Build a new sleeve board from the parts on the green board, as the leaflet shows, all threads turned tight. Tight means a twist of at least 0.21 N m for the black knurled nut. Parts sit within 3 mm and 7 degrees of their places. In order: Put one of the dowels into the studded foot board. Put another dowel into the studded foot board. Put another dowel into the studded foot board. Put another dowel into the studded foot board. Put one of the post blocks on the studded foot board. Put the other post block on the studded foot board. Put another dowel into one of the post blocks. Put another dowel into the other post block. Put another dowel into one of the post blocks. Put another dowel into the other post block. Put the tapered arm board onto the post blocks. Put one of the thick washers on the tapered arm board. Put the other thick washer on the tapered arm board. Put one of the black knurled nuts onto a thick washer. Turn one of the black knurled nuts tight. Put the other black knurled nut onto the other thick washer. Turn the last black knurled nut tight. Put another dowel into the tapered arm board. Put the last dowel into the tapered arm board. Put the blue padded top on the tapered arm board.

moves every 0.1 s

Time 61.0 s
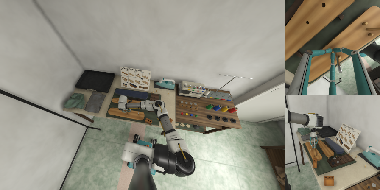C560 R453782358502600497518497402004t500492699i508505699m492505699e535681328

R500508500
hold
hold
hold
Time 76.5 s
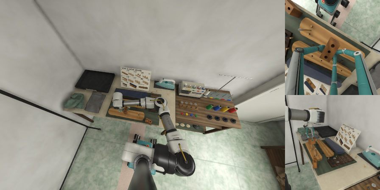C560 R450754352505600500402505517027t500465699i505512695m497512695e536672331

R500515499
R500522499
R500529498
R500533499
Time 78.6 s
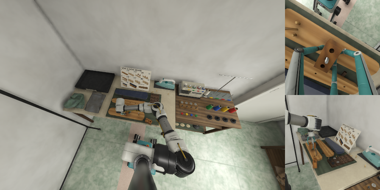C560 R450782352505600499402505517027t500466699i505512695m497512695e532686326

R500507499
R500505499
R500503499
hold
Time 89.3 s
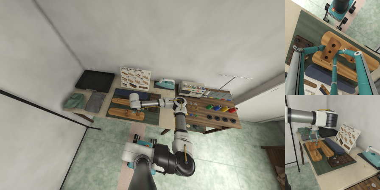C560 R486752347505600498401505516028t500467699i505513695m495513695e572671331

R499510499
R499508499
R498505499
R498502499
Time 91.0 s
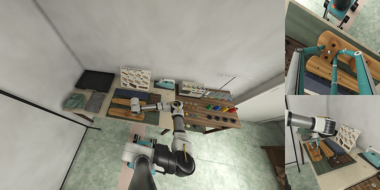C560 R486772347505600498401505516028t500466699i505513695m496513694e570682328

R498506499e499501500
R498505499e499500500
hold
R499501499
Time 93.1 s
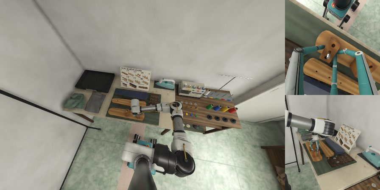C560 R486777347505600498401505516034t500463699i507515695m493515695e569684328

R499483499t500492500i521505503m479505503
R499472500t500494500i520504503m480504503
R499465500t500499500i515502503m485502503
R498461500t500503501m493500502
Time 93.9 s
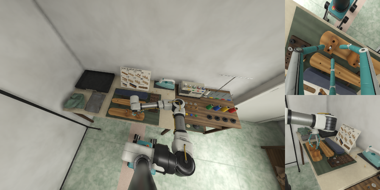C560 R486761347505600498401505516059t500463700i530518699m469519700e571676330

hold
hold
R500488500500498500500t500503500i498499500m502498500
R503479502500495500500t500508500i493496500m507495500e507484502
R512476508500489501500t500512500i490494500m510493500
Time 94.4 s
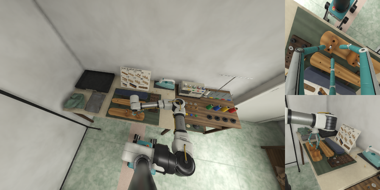C560 R486758347505600498401505514053t500467699i529517699m472517700e572674330

R521482515500483501500t500512500i490494500m510494500
R528492520500479501500t500512500i490494500m510494500
R531500522500476501500t500502499i498499499m503499499
R532507522499476501500t500506498i492495498m509495497
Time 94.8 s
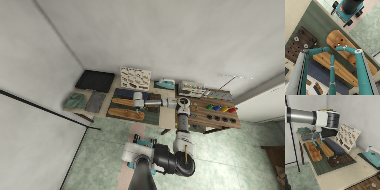C560 R494754353504600499400504492026t500481699i517510699m483510699e579670329

R531512521499476501500t500503500i498498500m503498500
R530516521500476501500t500502501i498499501m502499501
R528520520500476501500t500497501i502501501m498501501
R526523519501475501500t500504499i493496498m507496498
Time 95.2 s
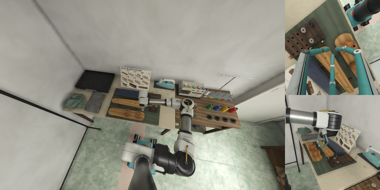C560 R505759361503600499407502464021t500483699i515509699m486508699e586670327

R524525517501475501500t500502500i499499500m500500501
R522529515501476501500t500504499i496498499m504498499
R519531513500476501500t500499501i503502502m496502502
R514535510500476501500m498501500
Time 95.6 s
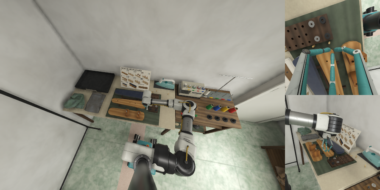C560 R512768367501600500420501440014t500486699i512507698m489506699e590673325

R511537507501477501500t500498501e500514497
R506535504501482501500m499501500e498512498
R503531501501489500500e497513498
R500520500
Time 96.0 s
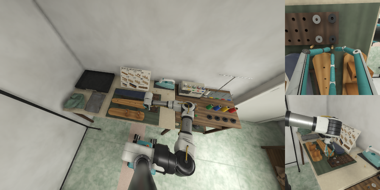C560 R515780369500600500436500423019t500484700i514508700m487508699e589678324

R499510500501498500500
hold
hold
hold
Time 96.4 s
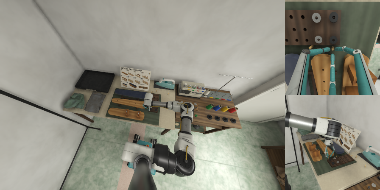C560 R515783369500600501437501422019t500484700i514508700m487508699e589679323

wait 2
R500502499
R500505498
R501508498
R500508498
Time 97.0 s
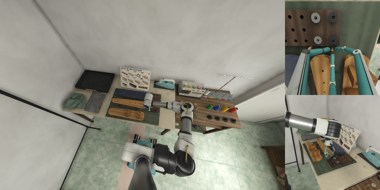C560 R516785369500600501437501422019t500484700i514508700m487508699e589680323

R500508499
R499506500500500500500
hold
R499501500
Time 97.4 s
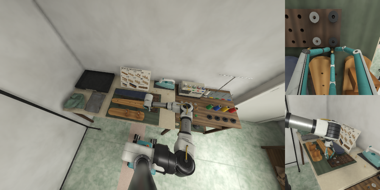C560 R516787369500600500437500422019t500484700i514508700m487508699e589681323

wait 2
R499499499
hold
Rt500505500i495497500m504498500
hold
Rt500505500i495497500m504498500
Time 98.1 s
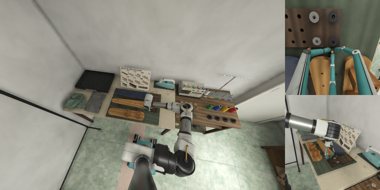C560 R516787369500600500437500422012t500488700i510506700m489507699e589682323

Rt500505500i495497500m504497500
Rt500505500i495497500m504497500
Rt500501500i498499499m500499500
Rt500505497i492496496m507496497
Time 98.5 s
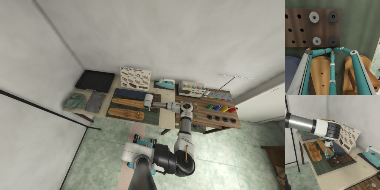C560 R516787369500600500437500422007t500490700i508505700m491505700e589682323

Rt500510495i486492493m513492494
Rt500514494i482489492m518490492
hold
R499493499
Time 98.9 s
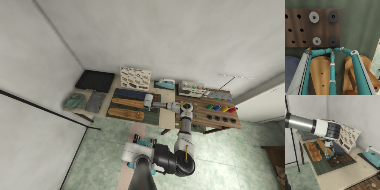C560 R516787369500600500437500422004t500492698i507504699m492505699e589682323

R499482499
R497466498500499500500t500512496
R493451496499497500500
R485443491498495500500
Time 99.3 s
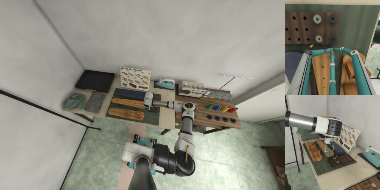C560 R515776368500600500438500421004t500492699i507504699m492505699e590677323

R474443486498493501500e496468509
R462450478498492501500e487474511
R453460473498492501500e479481512
R448472469498493501500e473491512
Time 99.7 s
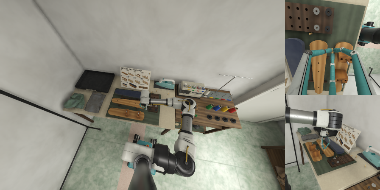C560 R503760361499600498446498416004t500492699i507504699m492505699e587668327

R446485469498493501500e467499512
R454500473498494501500e470506509
R468513482
R484517491499498501500
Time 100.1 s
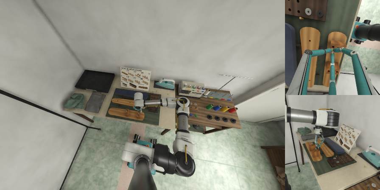C560 R489760353498600496451496413004t500492699i507504699m492505699e578669330

hold
R499505498
hold
Rm518491492
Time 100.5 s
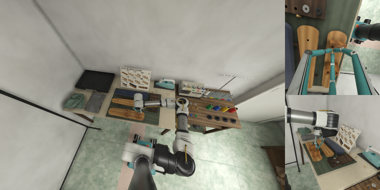C560 R489763352497600496451495413004t500492699i507504699m492505699e577671330

hold
hold
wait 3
R500503499501500499500
R501507498
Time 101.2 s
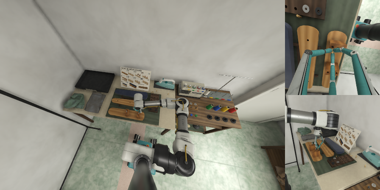C560 R489763352497600496451495413004t500492699i507504699m492505699e577671330

R501509498
R500509498
R500508499
R499508499
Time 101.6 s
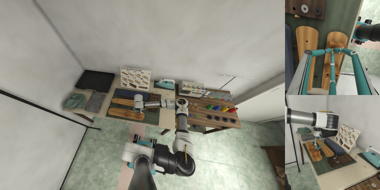C560 R489766352498600497451496413004t500492699i507504699m492505699e577673329

R499506499
hold
hold
hold
R499502499
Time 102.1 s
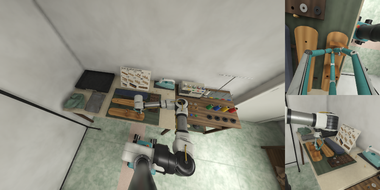C560 R489768352498600497451496413004t500492699i507504699m492505699e576674329

R499504499
R499506500
R499505500
hold
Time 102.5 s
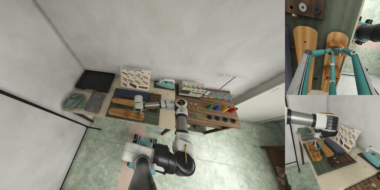C560 R489770352498600497451496413004t500492699i507504699m492505699e576675329

R499501499
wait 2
R499500499t500506498i491495496m509495496
R499499499t500501500i500500501m500500501
Rt500499500i501501500m499501500
R499500499t500498500i501501500m499501500
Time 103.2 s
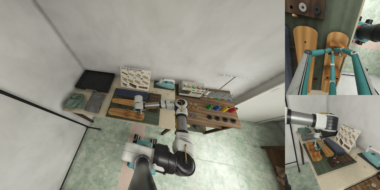C560 R489770352498600497451496413008t500490699i508505700m491506700e576675329

Rt500498499i502501499m499501499
R499498500t500497500i502501500m498501500
R499487500t500496500i504502500m496502500
R501476503t500498500i504502500m497502500
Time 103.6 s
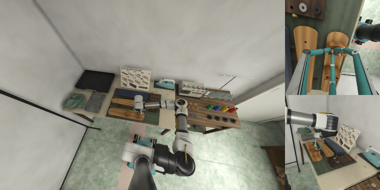C560 R490768352498600497451496413015t500486699i511506699m488508699e576675329

R511471515501500500500t500498500i504502500m498501500
R523475529
R534485542501500499500t500499501e518485497
R540495549501500499500t500499501e515490497
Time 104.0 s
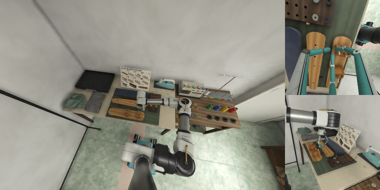C560 R498761362498600498451497413018t500485699i514508699m487508699e581669329

R541505551501500499500e513496496
R541512551m499500500e508502497
R540520549502500499500
R538527546
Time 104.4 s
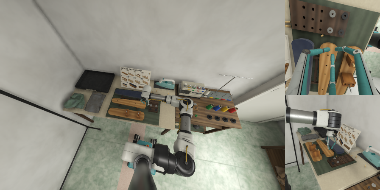C560 R511765379499600498451498413019t500484700i514508699m486508699e584669328

R533536540
R526542531502500499500
R516541519
R507535509
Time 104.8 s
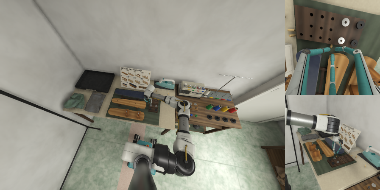C560 R520779389500600499451499413019t500484700i514508699m486508699e581676327

R502521503
R500510500
hold
hold
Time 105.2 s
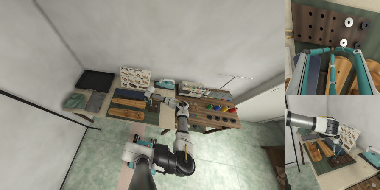C560 R520783390500600500451500413019t500484700i514508699m486508699e580679327

hold
R499502499
R501505499
R501508499
R501509500e497502500
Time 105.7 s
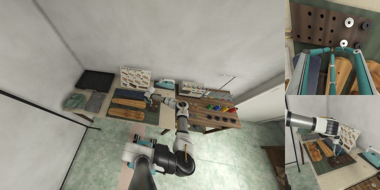C560 R521785390500600500451500413019t500484700i514508699m486508699e580680326

R500508500
R499506500
R499503499
hold
